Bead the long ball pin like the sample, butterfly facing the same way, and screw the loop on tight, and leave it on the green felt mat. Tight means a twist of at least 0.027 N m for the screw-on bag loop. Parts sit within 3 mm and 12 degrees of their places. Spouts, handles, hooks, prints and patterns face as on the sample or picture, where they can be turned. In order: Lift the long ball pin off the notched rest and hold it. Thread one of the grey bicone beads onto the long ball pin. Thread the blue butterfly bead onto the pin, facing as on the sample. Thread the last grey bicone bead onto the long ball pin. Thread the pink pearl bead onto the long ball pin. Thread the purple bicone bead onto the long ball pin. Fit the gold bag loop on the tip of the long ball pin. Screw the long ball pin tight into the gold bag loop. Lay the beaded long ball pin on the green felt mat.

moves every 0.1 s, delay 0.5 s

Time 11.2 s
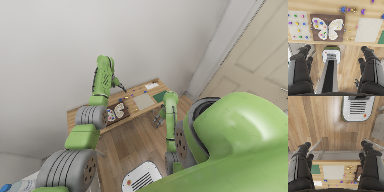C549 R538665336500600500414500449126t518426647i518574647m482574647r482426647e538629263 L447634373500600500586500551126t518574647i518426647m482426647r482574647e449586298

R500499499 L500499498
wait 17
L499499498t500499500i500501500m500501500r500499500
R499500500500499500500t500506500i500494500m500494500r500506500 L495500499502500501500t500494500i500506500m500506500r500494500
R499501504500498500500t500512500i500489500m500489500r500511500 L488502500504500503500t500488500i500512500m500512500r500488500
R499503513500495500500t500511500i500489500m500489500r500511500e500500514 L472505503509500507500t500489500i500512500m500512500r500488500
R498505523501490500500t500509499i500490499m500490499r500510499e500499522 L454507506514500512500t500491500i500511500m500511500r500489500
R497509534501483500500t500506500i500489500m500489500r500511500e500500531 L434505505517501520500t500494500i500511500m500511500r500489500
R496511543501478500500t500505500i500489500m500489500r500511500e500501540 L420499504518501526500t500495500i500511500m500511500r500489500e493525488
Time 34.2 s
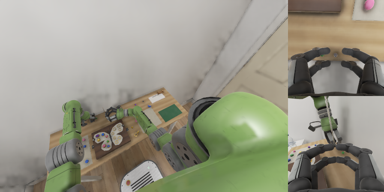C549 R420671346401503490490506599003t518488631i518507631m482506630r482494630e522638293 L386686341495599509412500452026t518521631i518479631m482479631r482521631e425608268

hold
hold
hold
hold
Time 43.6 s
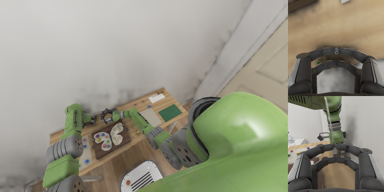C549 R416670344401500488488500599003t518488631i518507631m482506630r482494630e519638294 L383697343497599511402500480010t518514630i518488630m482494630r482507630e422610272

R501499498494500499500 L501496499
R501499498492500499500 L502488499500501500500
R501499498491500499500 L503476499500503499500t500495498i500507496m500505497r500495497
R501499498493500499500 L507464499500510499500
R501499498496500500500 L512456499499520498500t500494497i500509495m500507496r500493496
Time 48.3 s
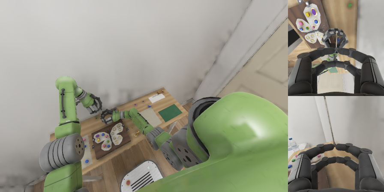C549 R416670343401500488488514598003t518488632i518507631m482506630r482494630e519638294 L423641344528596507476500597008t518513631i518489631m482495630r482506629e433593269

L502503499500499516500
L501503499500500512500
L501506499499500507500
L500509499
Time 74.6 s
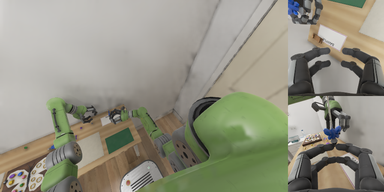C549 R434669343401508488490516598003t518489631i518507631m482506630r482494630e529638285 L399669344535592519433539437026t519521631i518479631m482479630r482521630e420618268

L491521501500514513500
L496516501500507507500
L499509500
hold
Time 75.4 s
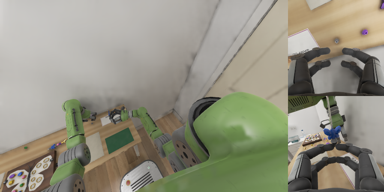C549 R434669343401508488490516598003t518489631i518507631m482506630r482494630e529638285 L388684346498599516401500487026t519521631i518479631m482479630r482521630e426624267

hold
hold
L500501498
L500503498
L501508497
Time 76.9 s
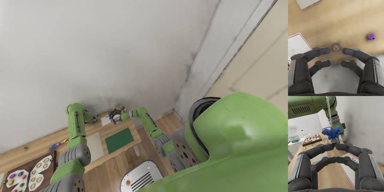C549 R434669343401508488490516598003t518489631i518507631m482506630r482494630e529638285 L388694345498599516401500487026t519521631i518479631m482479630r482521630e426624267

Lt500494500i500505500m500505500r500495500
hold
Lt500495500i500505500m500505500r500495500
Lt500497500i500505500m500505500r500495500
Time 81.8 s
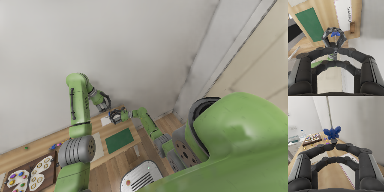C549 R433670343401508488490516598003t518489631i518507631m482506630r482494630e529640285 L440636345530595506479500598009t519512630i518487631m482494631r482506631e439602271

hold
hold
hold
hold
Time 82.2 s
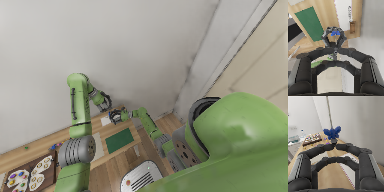C549 R434670343401508488490516598003t518489631i518507631m482506630r482494630e529640285 L440636346530595506479500598009t519512630i518487631m482494631r482506631e439602271

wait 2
L500502498
L500504498
L499505498
Re499501501 L499505498e500500498
L499505498t499493497i501515490e500500499
L499505498e500501499
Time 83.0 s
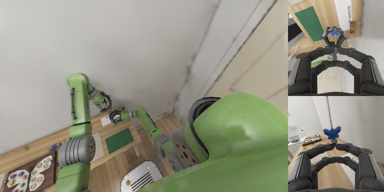C549 R434670343401508488490516598003t518489631i518507631m482506630r482494630e529640285 L440636345530595506479500598009t519512630i518487631m482494631r482506631e439602271

Re499501501 L500504498e500500499
L500503498e500500499
L501503499e500500499
L502502500
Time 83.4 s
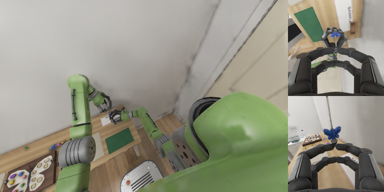C549 R434670343401508488490516598003t518489631i518507631m482506630r482494630e529640285 L440638345530595506479501598009t519512630i518487631m482494631r482506631e439603270

L503503499
L504503499
L503503499499500504500
L501503500497500508500
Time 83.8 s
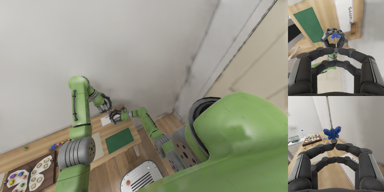C549 R434670343401508488490516598003t518489631i518507631m482506630r482494630e529640285 L440640345531595506479500598009t518512631i518487631m482494631r482506631e439603270

L501503500494500512500
Re499501501 L502504500492500515500e512487511
Re499502501 L501503499493501514500e512485510
L501503499495501511500
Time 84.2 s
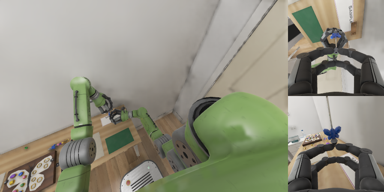C549 R434670343401508488490516598003t518489631i518507631m482506630r482494630e529640285 L441642345529596506479501598009t518512631i518487631m482494631r482506631e440604270

L500505498497500506500
L499508498
L498512497
L498514497501500500500
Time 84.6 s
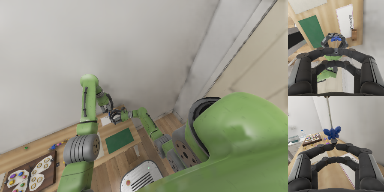C549 R434670343401508488490516598003t518489631i518507631m482506630r482494630e529641285 L441643345511599496479506598009t518512631i518487631m482494631r482506631e445599273

L499515498
L500513498
L500510498
L500506498
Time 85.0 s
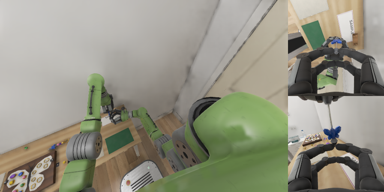C549 R434670343401508488490516598003t518489631i518507631m482506630r482494630e529641285 L440647345506600493478508597009t518512631i518487631m482494631r482506631e446600274

hold
hold
hold
L500500499t500497498i500508495m500507496r500493496
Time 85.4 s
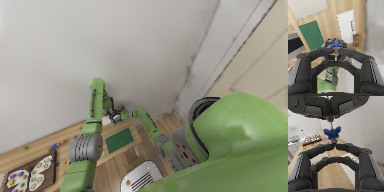C549 R434670343401508488490516598003t518489631i518507631m482506630r482494630e529641285 L440652345506600494478507597009t518512631i518487631m482494631r482506631e446604273

Lt500500499i500501500m500501500r500499500
Lt500501500i500499500m500499500r500501500
Lt500502500i500498500m500498500r500502500
Lt500502500i500497499m500498499r500502499
Lt500503500i500497500m500497500r500503500
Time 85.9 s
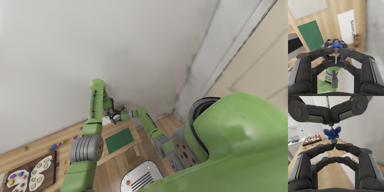C549 R434670343401508488490516598003t518489631i518507631m482506630r482494630e529641285 L440653345506600494478507597009t518512631i518487631m482494631r482506631e446605273

Lt500507500i500492500m500488500r500512500
Lt500507500m500487500r500513500
Lt500504500i500496500
hold
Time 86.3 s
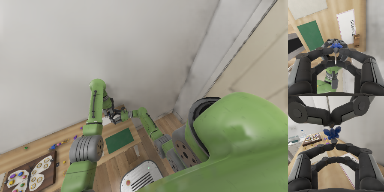C549 R434670343401508488490516598003t518489631i518507631m482506630r482494630e529641285 L440653345506600494478507597013t518514631i518486631m482492631r482508631e446605273

hold
hold
hold
hold
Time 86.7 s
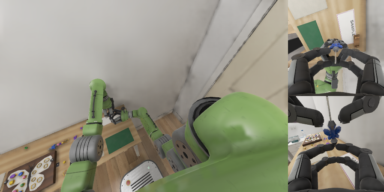C549 R434670343401508488490516598003t518489631i518507631m482506630r482494630e529641285 L440653345506600494478507597027t518521631i518479631m482480631r482520631e446605273

Lt501500500
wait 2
R500499499502500498500 L498498498
R501499499503500496500 L494497497
R501499499504500494500 L485495495
R501499500504500494500 L475494492
L463495486500497500500
L455499479500493501500
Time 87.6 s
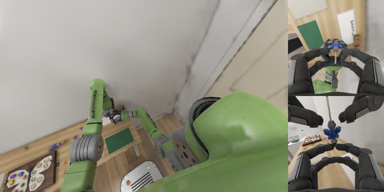C549 R434670343401508488490516598003t518489631i518507631m482506630r482494630e529641284 L440653345506600494478507597027t519521631i518479631m482479631r482521631e446605273

L454507471501487502500
L457514466502482502500
L459519462502478501500
L462520462502476501500
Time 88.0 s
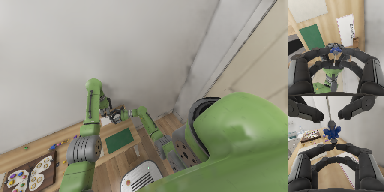C549 R434670343402516489491511599003t518489631i518507631m482506630r482494630e530640283 L432652343506600494478507597027t519521631i518479631m482479631r482521631e442604271

L464522463502475502500
L464523463502474501500
L464522463502474501500
L464522463502474500500
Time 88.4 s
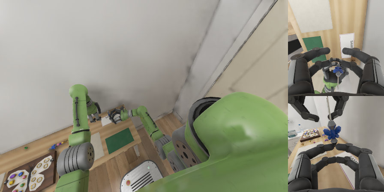C549 R434670343402516489491511599003t518489631i518507631m482506630r482494630e530640283 L414655331505600497459505591027t519521631i518479631m482479631r482521631e436610260

L464523462503475500500
L464523461503476500500
L465523462502479500500
L468523465501482500500
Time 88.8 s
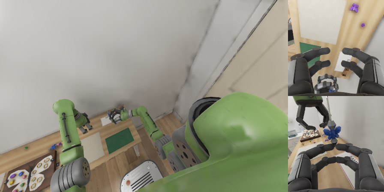C549 R434670343402516489491511599003t518489631i518507631m482506630r482494630e530640284 L398665316504600502429502570027t519521631i518479631m482479631r482521631e434617248

L476524473501487500500
L484521482501492501500
L493515492
L498508497500499501500
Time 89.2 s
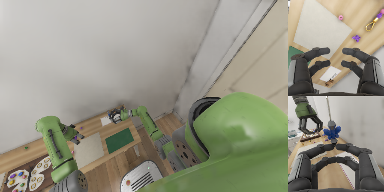C549 R434670343402516489491511599003t518489631i518507631m482506630r482494630e530640284 L383674301503600508409500541027t519521631i518479631m482479631r482521631e433623239

hold
hold
hold
hold
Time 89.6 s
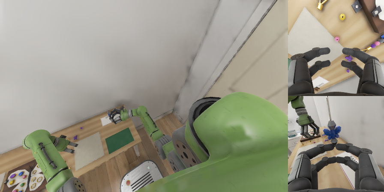C549 R434670343402516489491511599003t518489631i518507631m482506630r482494630e530640284 L374684291503599510403500525027t519521631i518479631m482479631r482521631e432626236

hold
hold
L501500500
hold
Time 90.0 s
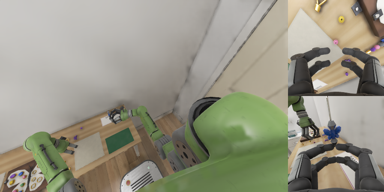C549 R434670343402516489491511599003t518489631i518507631m482506630r482494630e530640284 L374685291502600510403500525027t519521631i518479631m482479631r482521631e432626236

L502499500
hold
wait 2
L500501499
L500503499
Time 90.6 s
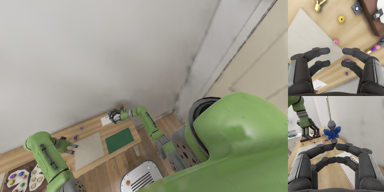C549 R434670343402516489491511599003t518489631i518507631m482506630r482494630e530640284 L374685291502600509403500525027t519521631i518479631m482479631r482521631e432626236

L501508498
L501513498
L501517498
L501518499
L501517500
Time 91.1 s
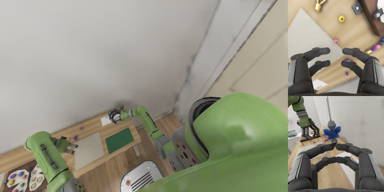C549 R434670343402516489491511599003t518489631i518507631m482506630r482494630e530640284 L374686291502600509403500525027t519521631i518479631m482479631r482521631e432627236

L501515500500500500500
L501511500
L501505500
hold
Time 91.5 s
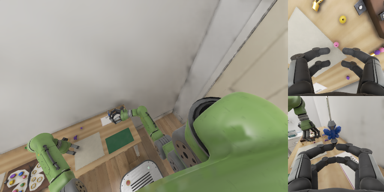C549 R434670343402516489491511599003t518489631i518507631m482506630r482494630e530640284 L374691290502600509403500525027t519521631i518479631m482479631r482521631e432628235

hold
hold
Lt500495500i500505500m500505500r500494500
hold
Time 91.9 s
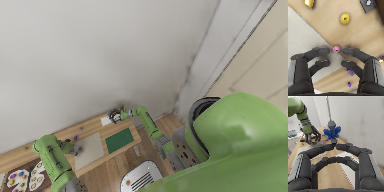C549 R434670343402516489491511599003t518489631i518507631m482506630r482494630e530640284 L374697291503600509403500525027t519521631i518479631m482479631r482521631e432630236

Li500505500m500505500
Lt500497500i500505500m500506500r500494500
Li500505500m500506500r500494500
Lt500497500i500505500m500506500r500494500
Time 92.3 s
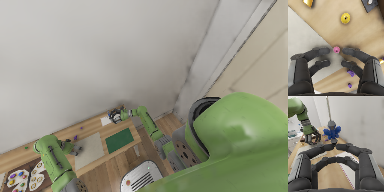C549 R434670343402516489491511599003t518489631i518507631m482506630r482494630e530640284 L374697291502600509403500525025t519520631i518479631m482479631r482520631e432630236

Lt500496500i500505500m500506500r500494500
Lt500501500i500500499m500506500r500494500
Li500500499m500506499r500495499
Lt500498498i500505498m500503498r500497498
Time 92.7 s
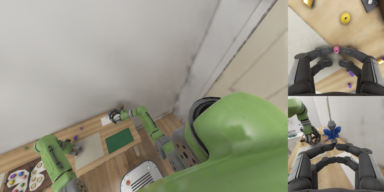C549 R434670343402516489491511599003t518489631i518507631m482506630r482494630e530640284 L374697291502600509403500525013t519515631i518486631m482487631r482513631e432630236

Lt500493497i500510496m500506495r500494495
Lt500491495i500513493m500510492r500490492
Lt500491495i500513492m500510493r500490493
Lt499490495i500514492m500511494r500489494
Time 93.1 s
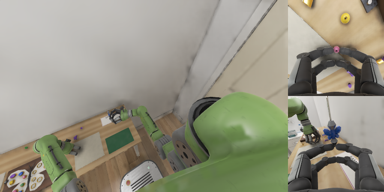C549 R434670343402516489491511599003t518489631i518507631m482506630r482494630e530640284 L374697291502600509403500525012t519515631i518487631m482493631r482507631e432630236

hold
hold
Lr500489493
L500499500
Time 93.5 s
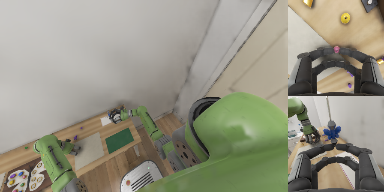C549 R434670343402516489491511599003t518489631i518507631m482506630r482494630e530640284 L374697291502600509403500525009t519514631i518489631m482494629r482506629e432630236

L501496500
L502488501
L505477503500501499500
L512467511501505498500
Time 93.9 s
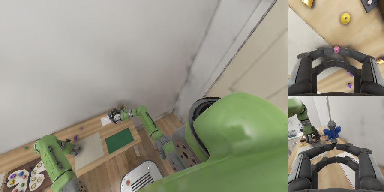C549 R434670343402516489491511599003t518489631i518507631m482506630r482494630e530640284 L374697291502600509403500525009t518513631i518488631m482494630r482506630e432630236

L522461521501511497500
L530458530501516497500
L535456535501520496500
L538457536502522494500
